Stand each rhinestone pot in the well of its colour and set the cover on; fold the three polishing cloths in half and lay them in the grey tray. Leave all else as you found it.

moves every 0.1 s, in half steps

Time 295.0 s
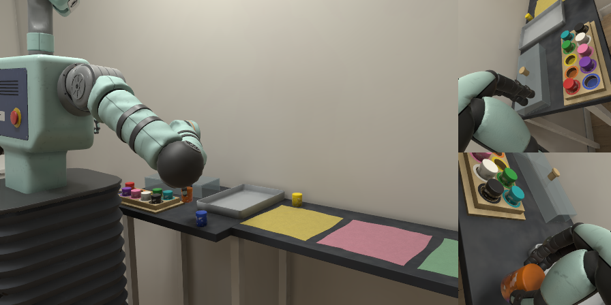C511 R469582550500600500501500600027t513519604i518558605m504559605e478542454 L366548638500600500400500509081t513510603i518411604m503410605e297554619

R475462534500498500500e415650578
R470482540t500511498i500492498m500496499e398650598
R463492543500498500500t501512497i500492498e444584588
R458496552498496499500t501513497i500491498m500495498e488538576
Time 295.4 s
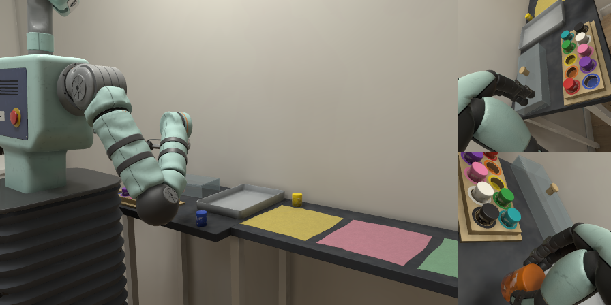C511 R462577559500600500500500600026t512519604i518557605m504559605e463568472 L366548638500600500400500509081t513510603i518411604m503410605e297554619

R455498557500496500500t501511498i499493499m500496499e504524576
R454496559500496500500i499492498e502522575
R454496559t501513497e497518577
R453496561502496501500e490514576
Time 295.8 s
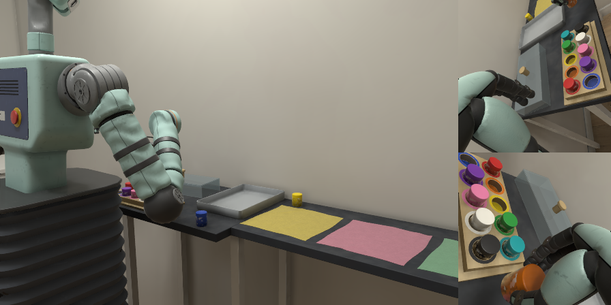C511 R451577574500600499497501600026t512519604i518557605m503559605e463572489 L366548638500600500400500509081t513510603i518411604m503410605e297554619

R451496559502496501500e487514574
R452496558e485510573
R454496559502496501500e482506571
R454496559
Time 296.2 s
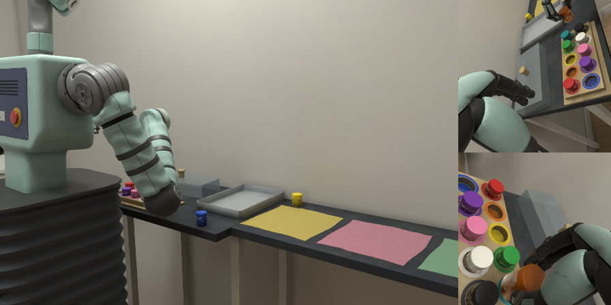C511 R442577586500600500494500600026t512519604i518557605m503559605e460575505 L366548638500600500400500509081t513510603i518411604m503410605e297554619

R454498559502496501500
R454498559e488492565
R454496559500496500500e509480563
R454496559e526468566
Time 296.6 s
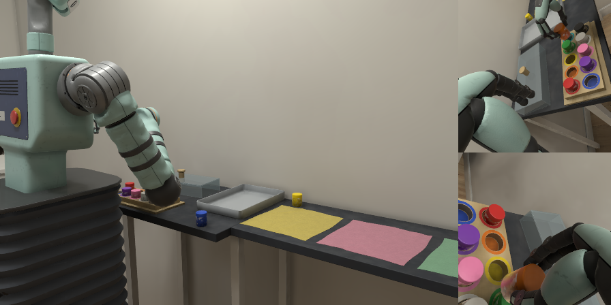C511 R430577602500600499491501600026t512519604i518557605m503559605e458572520 L366548638500600500400500509081t513510603i518411604m503410605e297554619

R454496559502496501500e531460567
R454498559e529456566
R456502555502498501500e524454563
R466520543502498501500e524460546
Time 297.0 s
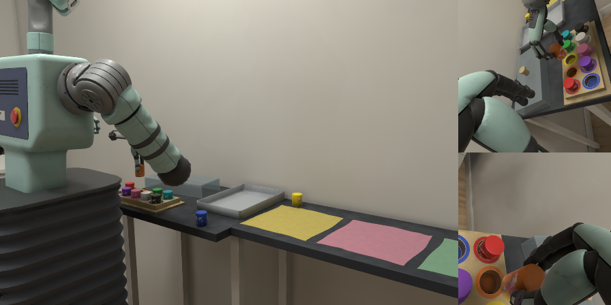C511 R420578615501600499489501599026t512519604i518557605m503559605e463563536 L366548639500600500400500509081t513510603i518411604m503410605e297554619

R478536529e523472525
R492542514e514490504
R500540500
R500530496
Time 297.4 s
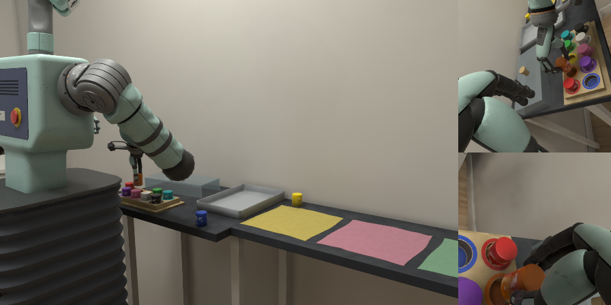C511 R418587618501600499489501599026t512519604i518557605m503559605e466560538 L366548638500600500400500509081t513510603i518411604m503410605e297554619

R500520496
R499510497
R501502498502498501500
hold
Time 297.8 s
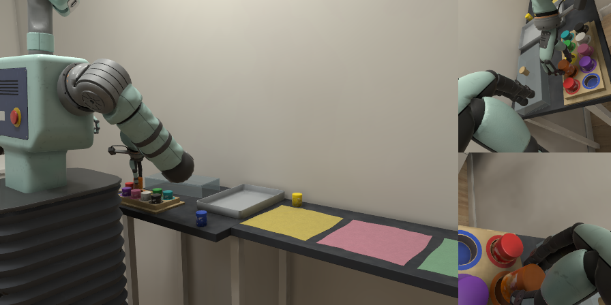C511 R418590618500600500488500599026t512519604i518557605m503559605e465561537 L366548638500600500400500509081t513510603i518411604m503410605e297554619

hold
hold
Rt502513497m500495498
hold
R500496496
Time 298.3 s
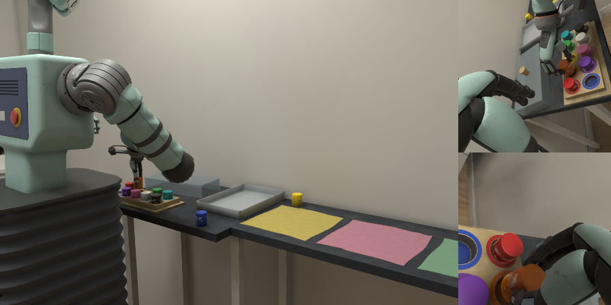C511 R418590618500600500488500599026t512519604i518557605m503559605e466561537 L366548638500600500400500509081t513510603i518411604m503410605e297554619

hold
hold
hold
R501498498
R501502498500502500500
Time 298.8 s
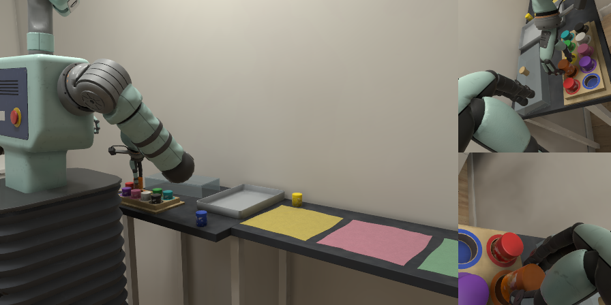C511 R418590618500600500488500599026t513519604i518557605m503559605e466561537 L366548638500600500400500509081t513510603i518411604m503410605e297554619

R501504498
R499506497
R499508497
R501508498
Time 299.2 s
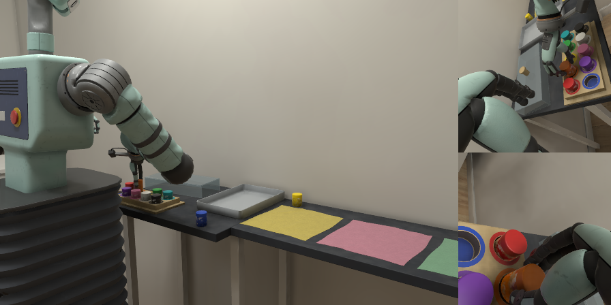C511 R418592618500600500489500599026t513519604i518557605m503559605e465562536 L366548638500600500400500509081t513510603i518411604m503410605e297554619

R501506498
R499508497
R499508497
R499506497
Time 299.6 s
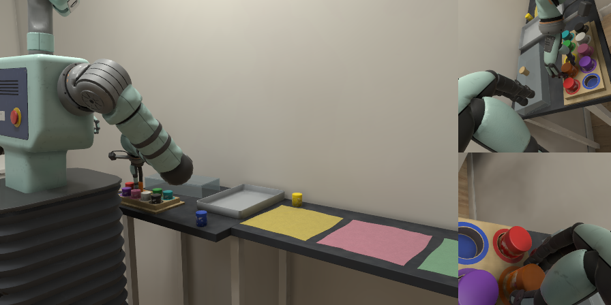C511 R418595618500600500489500599026t513519604i518557605m503559605e465562536 L366548638500600500400500509081t513510603i518411604m503410605e297554619

R499506497
R501506498
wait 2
R500498496
hold
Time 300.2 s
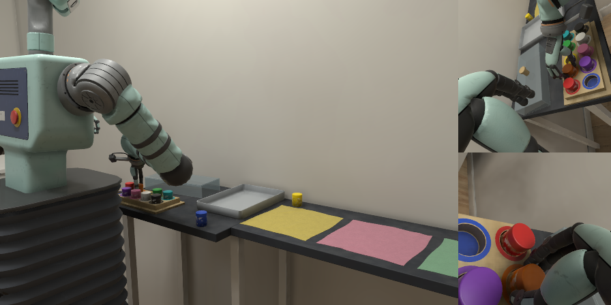C511 R418596618500600500489500599026t513519604i518557605m503559605e465563535 L366548638500600500400500509081t513510603i518411604m503410605e297554619

hold
Rt500507499i500496499m500498499
Rt500499500i500499500m500499500
Ri500501500m500501500
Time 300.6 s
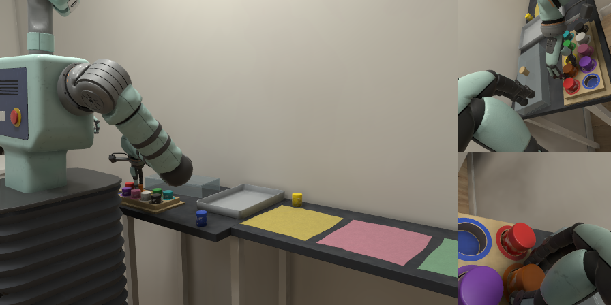C511 R418596618500600500489500599027t513518604i518557605m503559605e465563535 L366548638500600500400500509081t513510603i518411604m503410605e297554619

Rt500499500i500502500m500502500
Rt500499500i500503500m500503500
Rt500498500i500503500m500503500
Rt500493500i500509500m500507500
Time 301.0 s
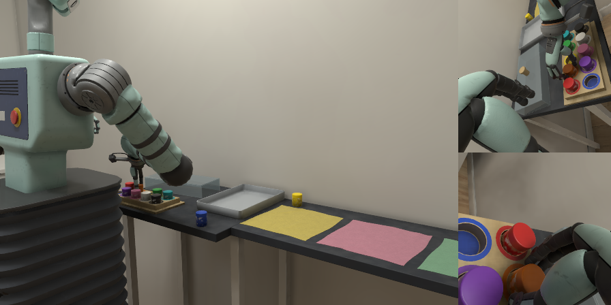C511 R418596618500600500489500599033t512516604i518561606m503563605e465563535 L366548638500600500400500509081t513510603i518411604m503410605e297554619

Rt500494500
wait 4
Rm501500500
hold
hold
hold
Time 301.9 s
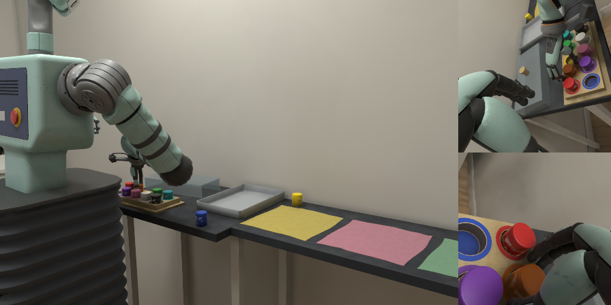C511 R418596618500600500489500599045t512510604i518568605m504568605e465563535 L366548638500600500400500509081t513510603i518411604m503410605e297554619

R499488497
R499478497
R501468498
R501460498
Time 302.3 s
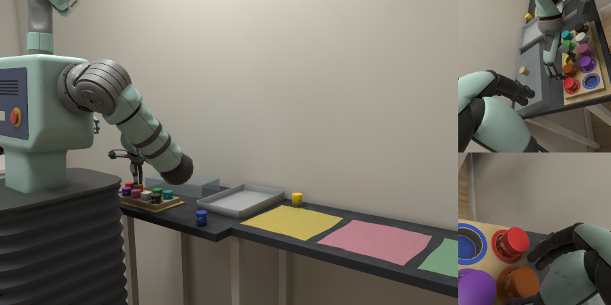C511 R418592618500600500489500599045t512510604i518568606m504568605e465562536 L366548638500600500400500509081t513510603i518411604m503410605e297554619

R505452491
R513448482
R527462465498502499500
R539480449
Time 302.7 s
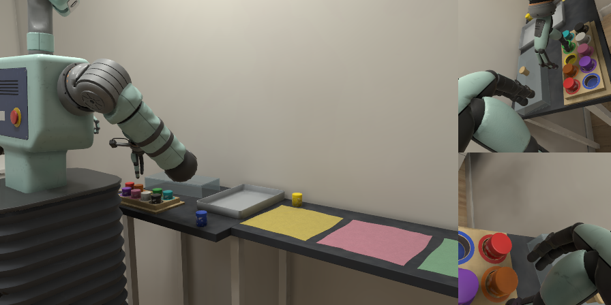C511 R421583614500600500489500599045t512510604i518568606m504568605e469560535 L366548639500600500400500509081t513510603i518411604m503410605e297554619

R549490441500502500500
R550496439500504500500
R550498439
R550500439
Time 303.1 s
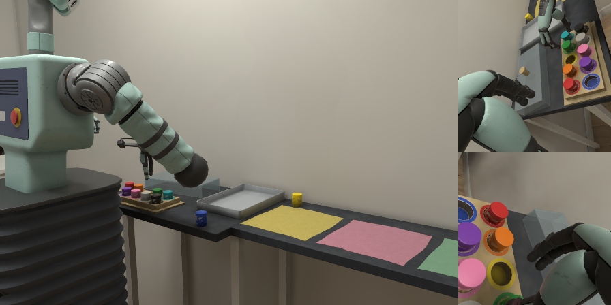C511 R432582601500600500491500600045t512510604i518568605m504568605e477560521 L366548638500600500400500509081t513510603i518411604m503410605e297554619

R550500439500502500500
R549498441500504500500
R549498441
R550500439497502501500
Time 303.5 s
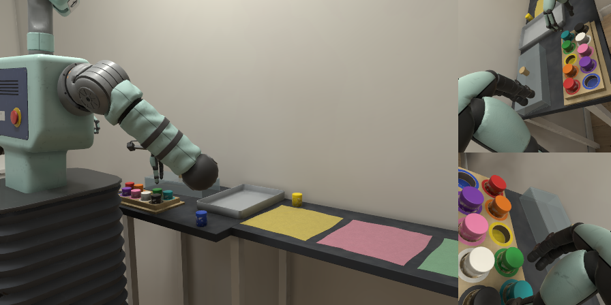C511 R443582588500600501493499600045t512510604i518568605m504568605e484557505 L366548638500600500400500509081t513510603i518411604m503410605e297554619

R550498439498504499500
R549498441
R549498441500502500500
R549498441499504502500
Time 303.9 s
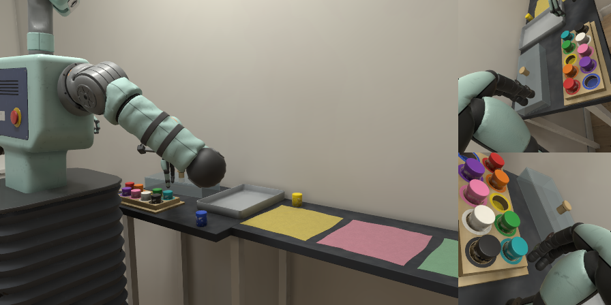C511 R453582577500600500495500600045t512510604i518568605m504568605e489550486 L366548638500600500400500509081t513510603i518411604m503410605e297554619

R547498439
R549500441498502499500
R549498441
R549498441500504500500
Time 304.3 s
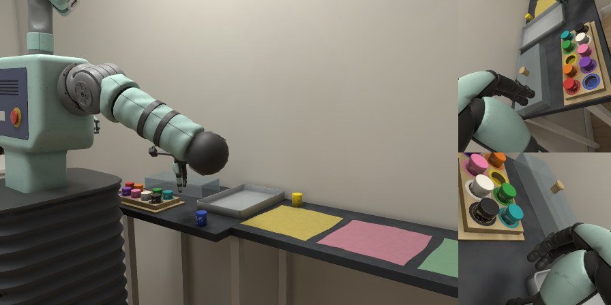C511 R465582562500600500497500600045t512510604i518568605m504568605e490538469 L366548638500600500400500509081t513510603i518411604m503410605e297554619

R549498441
R546500441
R545510443498502499500
R541520450498504499500
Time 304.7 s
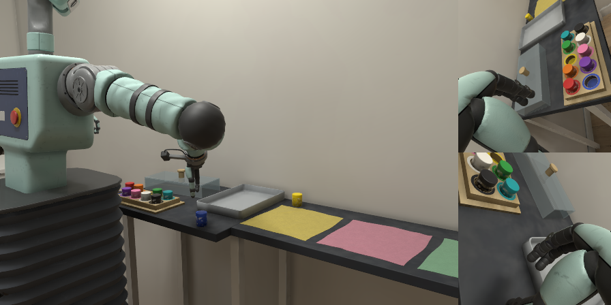C511 R476583549500600500499500600045t512510604i518568605m504568605e488522456 L366548638500600500400500509081t513510603i518411604m503410605e297554619

R526536467
R512548484
R503548495
R499540497
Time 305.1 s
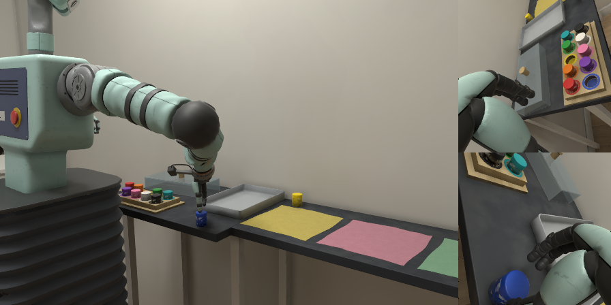C511 R480593545500600500500500600045t512510604i518568605m504568605e486524453 L366548638500600500400500509081t513510603i518411604m503410605e297554619

R498528499
R498518499
R498508499
hold
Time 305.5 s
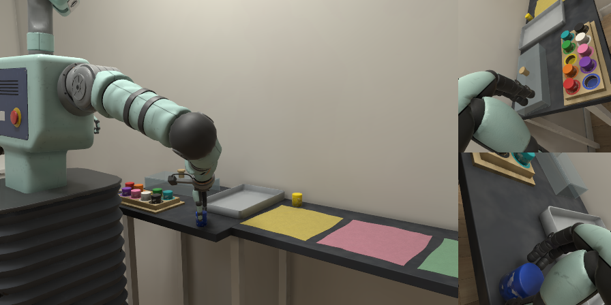C511 R480598545500600499500501600045t512510604i518568605m504568605e485528453 L366548638500600500400500509081t513510603i518411604m503410605e297554619

hold
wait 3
R497498501
hold
hold
